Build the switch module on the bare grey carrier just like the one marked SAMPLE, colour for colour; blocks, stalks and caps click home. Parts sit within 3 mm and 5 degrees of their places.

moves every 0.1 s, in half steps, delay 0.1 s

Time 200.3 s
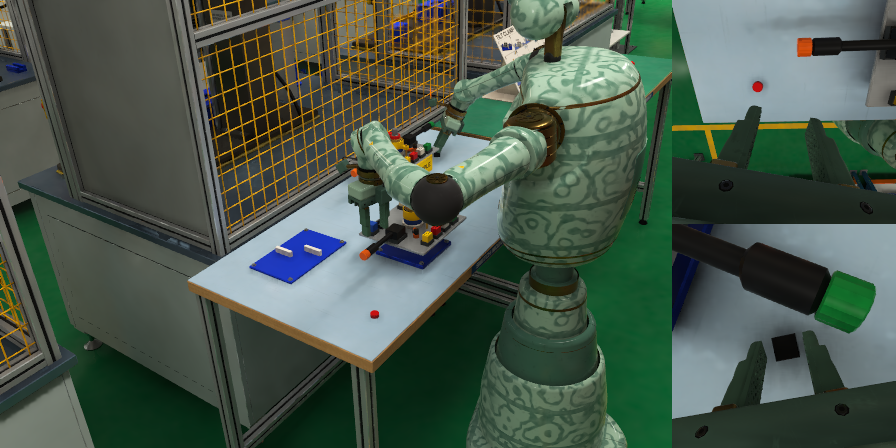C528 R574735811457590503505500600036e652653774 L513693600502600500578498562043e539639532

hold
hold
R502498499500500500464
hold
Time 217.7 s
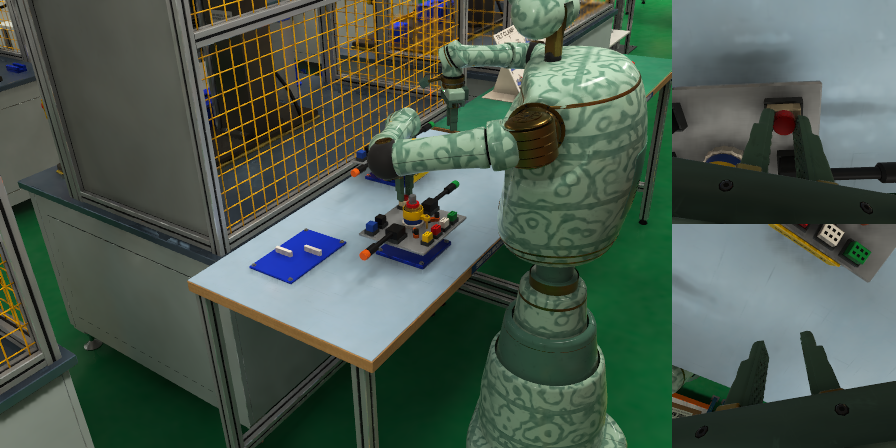C528 R578692751499600502492498600032e645649775 L536717682501600500580499561020e521653611

hold
L499496498498498501515
hold
L501498497500500500500
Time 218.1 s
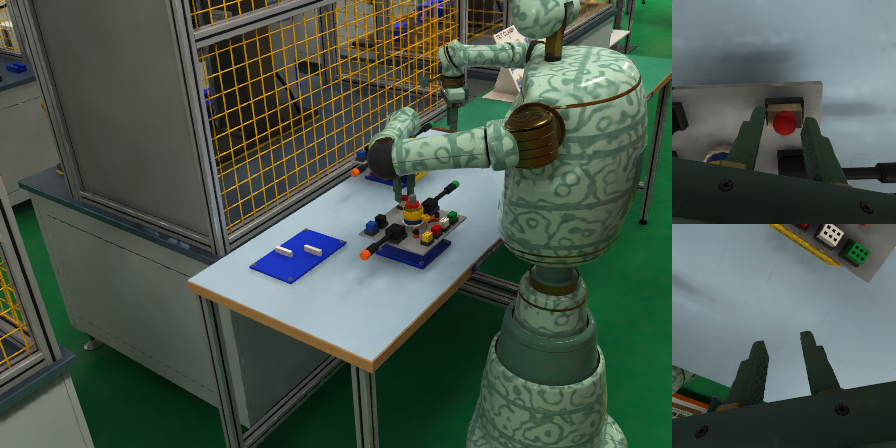C528 R578692751499600502492498600032e645649775 L536716682501600499579500561035e521653611

hold
hold
hold
L503474501
L500448496500502500500
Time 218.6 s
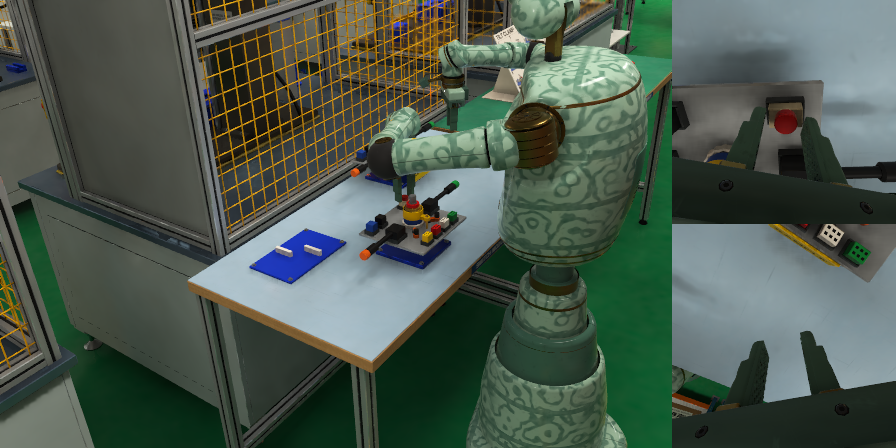C528 R578692751499600502492498600032e645649775 L536716682501600499579499561035e521653611

L499430468500508500500
L497426436500516500540
L496432408500524500540
L496442391498528501530
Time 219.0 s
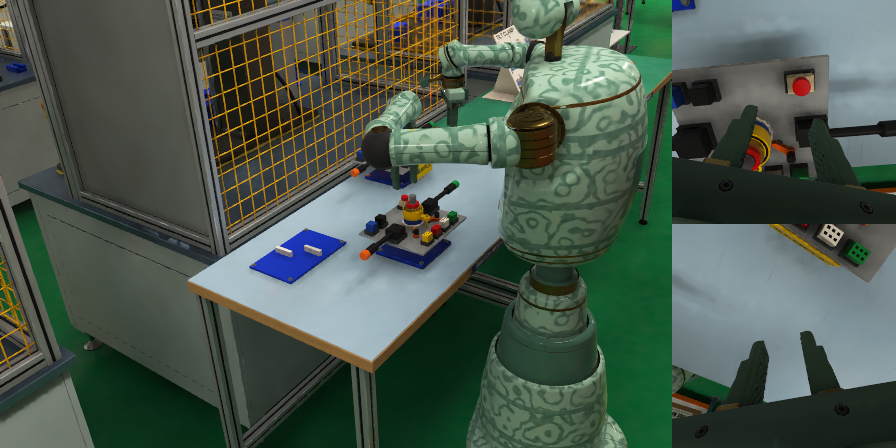C528 R578692751499600502492498600032e645649775 L536701673501600500584499554065e518643605

L495448385497528499500e491472391
L495448385497530499500e500476385
L495448385497530499500e510474390
L494450388497528499500e519476390
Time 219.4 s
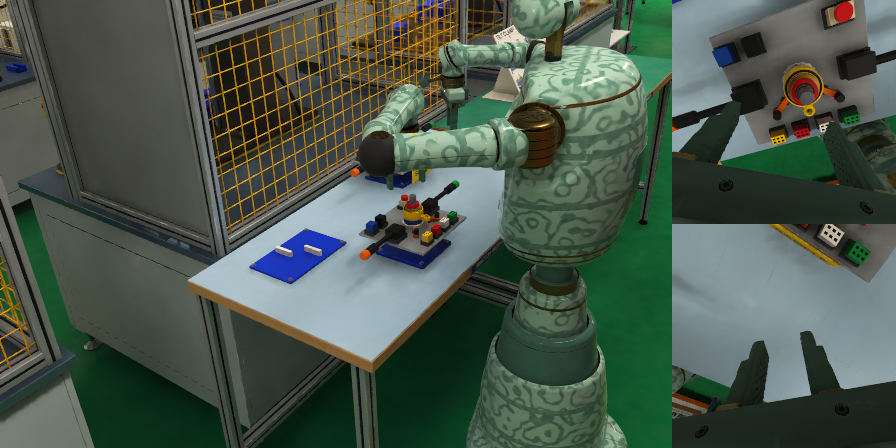C528 R578692751499600502492498600032e645649775 L535691652501600500593499537080e516637581

L496454398497526499500
L497460410498524501500
L497470432496518500500
L498480453496512500500
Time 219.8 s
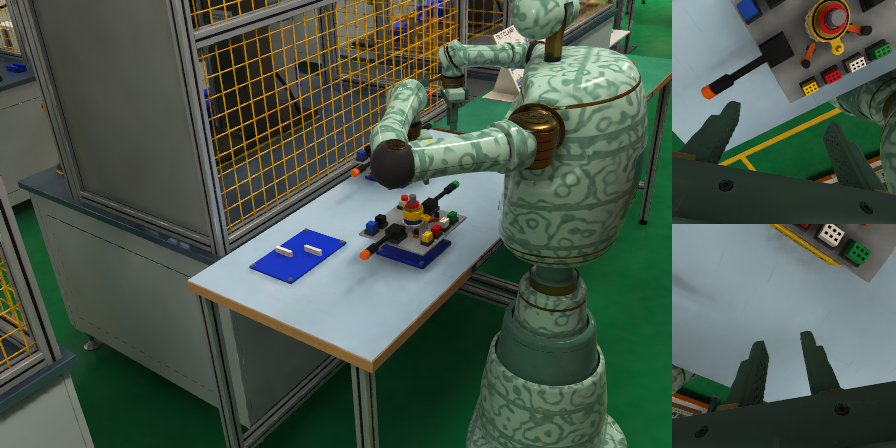C528 R578692751499600502492498600032e645649775 L534681630501600501598499519080e521632559

L498490475
L501496491
hold
hold
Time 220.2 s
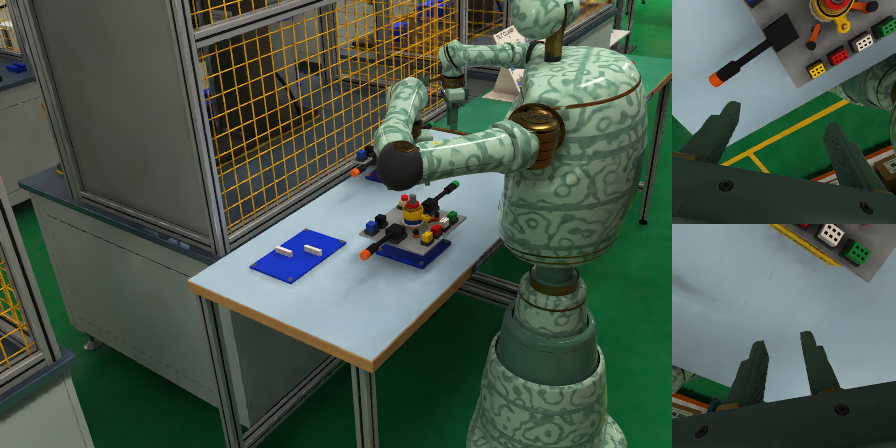C528 R578692751499600502492498600032e645649775 L534678624502600499599499513080e524631553

hold
hold
hold
hold
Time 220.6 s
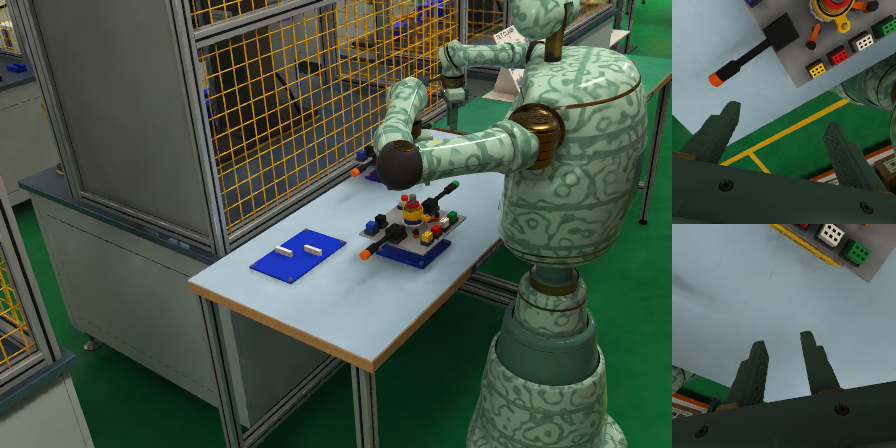C528 R578692751499600502492498600032e645649775 L534678624502600499599498513080e524631553

hold
hold
hold
hold
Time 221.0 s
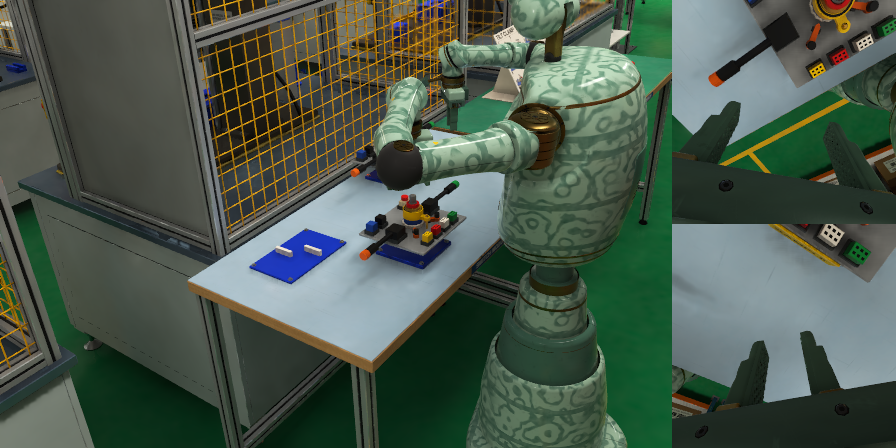C528 R578692751499600502492498600032e645649775 L534678624502600499599498513080e524631553

done
